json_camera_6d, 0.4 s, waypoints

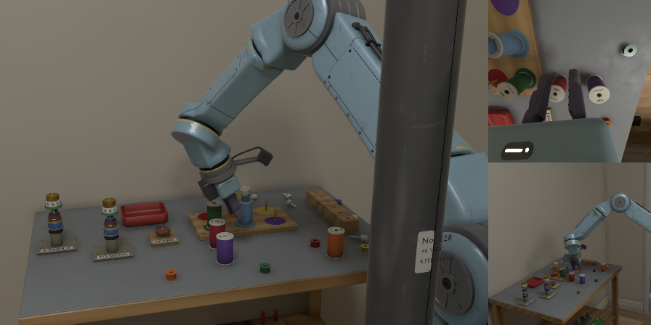R -12 98 1141, 36 83 42, 41 26 -87, 26. Base. Camera 1297, 0 -96 -28
{"arm": {"position": [-0.012, 0.098, 1.141], "rotation": [0.836, -0.489, 0.248, 0.412, 0.261, -0.873], "gripper": 0.026}, "base": [0.000, 0.000, 0.000]}

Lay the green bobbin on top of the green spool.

{"arm": {"position": [0.040, 0.166, 1.057], "rotation": [0.930, -0.321, 0.178, 0.270, 0.271, -0.924], "gripper": 0.026}, "base": [0.000, 0.000, 0.000]}
